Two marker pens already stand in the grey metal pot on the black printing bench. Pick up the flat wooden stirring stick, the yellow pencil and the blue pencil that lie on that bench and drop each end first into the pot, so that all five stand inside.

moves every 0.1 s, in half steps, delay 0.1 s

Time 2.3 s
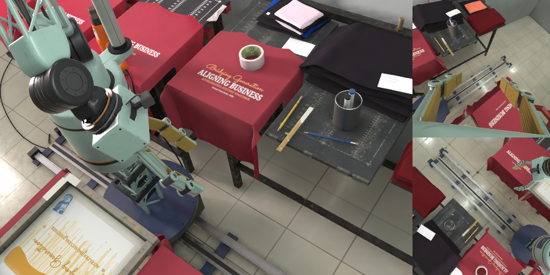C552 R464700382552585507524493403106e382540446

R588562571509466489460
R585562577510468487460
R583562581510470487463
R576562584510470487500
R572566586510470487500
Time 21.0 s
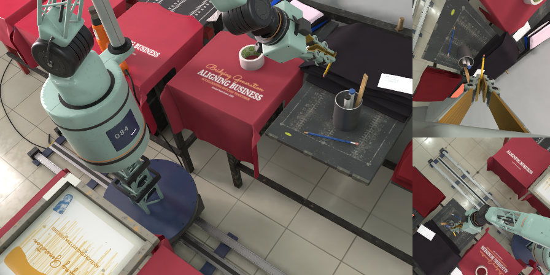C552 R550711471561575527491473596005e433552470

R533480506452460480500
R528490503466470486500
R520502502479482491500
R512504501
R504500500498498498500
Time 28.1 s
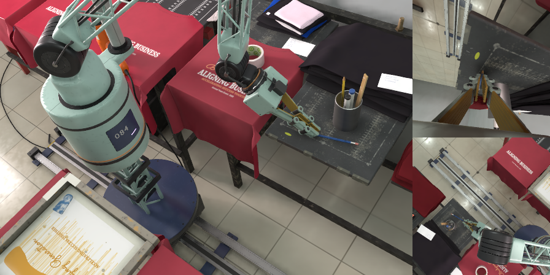C552 R538777457566570473538500592006e489600479

hold
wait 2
R500472500498500498500
R500440500499500494500
R500406500499500490500
R504390500499500488500
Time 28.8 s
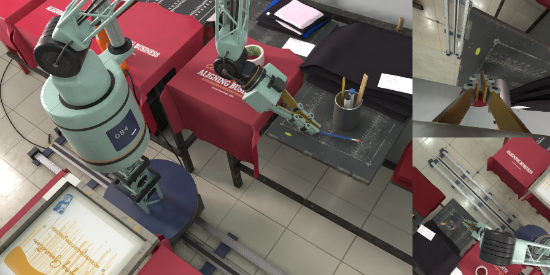C552 R538766457569567472538499592006e482591480

R506380501498500486500
R506376503496496485500
R508374503490486487500
R510378503479472489500
R512390503466456496500
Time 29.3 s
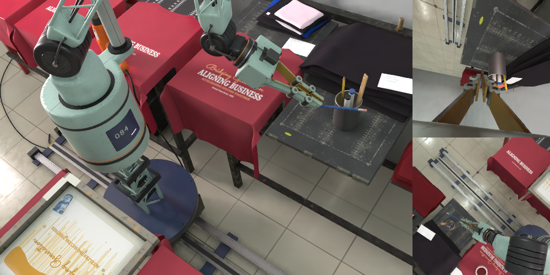C552 R540736458577558474532501595006e458567481

R513406506454444498500
R511424505450440500500
R511436505448438500500
R512444503446440499500
R512448503444440497500
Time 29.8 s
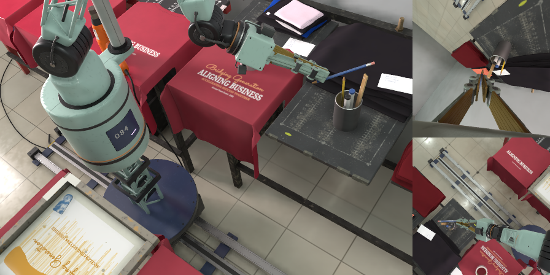C552 R542714459586551491483544588006e440555473

R511454505444442497500
R509460505442444495500
R509466505442444493500
R512470503440446493500
R512472503441446491500
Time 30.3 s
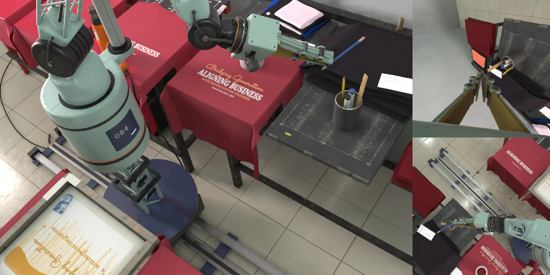C552 R545702460587548509452581535006e431551466

R509476507441446491500
R510480503441448489500
R509484505443448489500
R510486503443448489500
R508490503441448489500
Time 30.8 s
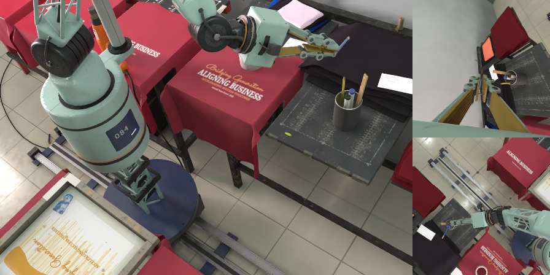C552 R548696462584549524461584463006e426550463

R509494505441448487500
R510496503443450485500
R508496503443450485500
R505500505443448485500
R505502505443446485500
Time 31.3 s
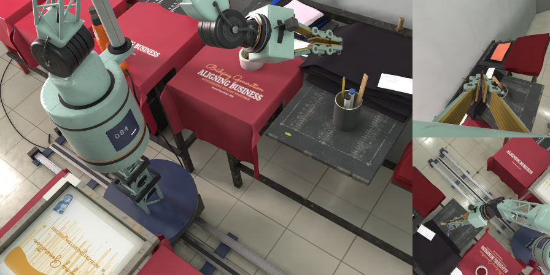C552 R550695463576555534502551414006e426550461

R508506503445446485500
R508510503445446485500
R508516503447448485500
R510534503459456491500
R509550505472468497500
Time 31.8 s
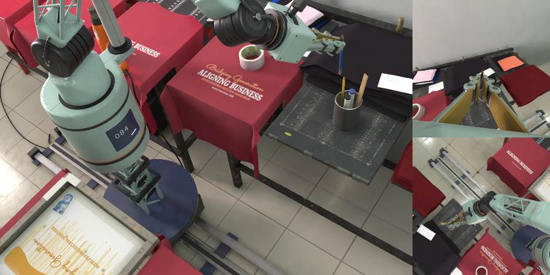C552 R552699464564565540554499416006e430552460

R508554503486482500500
R502544502496494501500
R500524500
R500508500500502502500
hold
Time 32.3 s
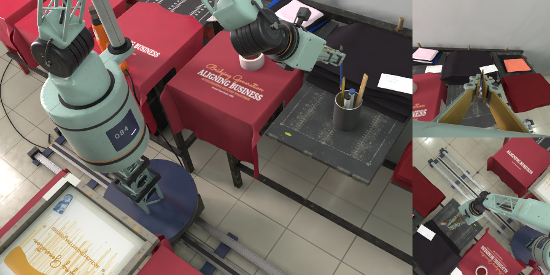C552 R553709464560568542561494421006e437557458

R500498500
R502506500
R502524500
R502548500
R502576500
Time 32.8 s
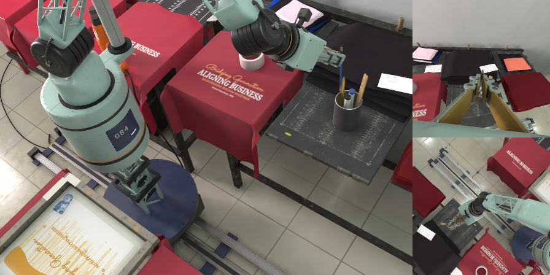C552 R553712464560569541561494421006e440559457

R502596498
R502602498
R500598500
R500580500
R500562498
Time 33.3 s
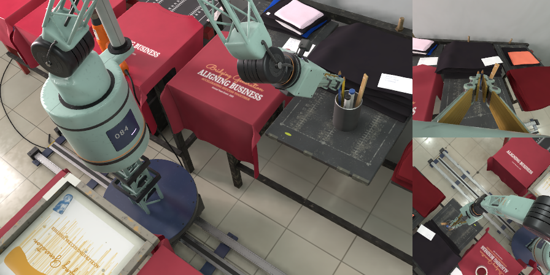C552 R554737464560568542561495421006e457574449

R500542498
R500528500498500500515
R500514502
hold
hold
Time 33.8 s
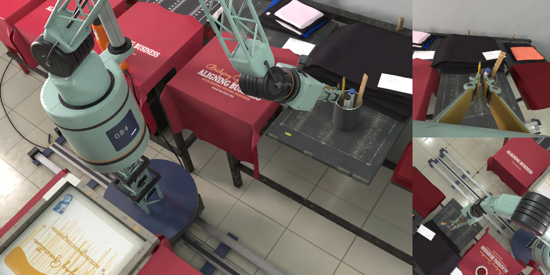C552 R554746464560568542561494421017e462579447

hold
hold
R489482493
R478462483
R465442475
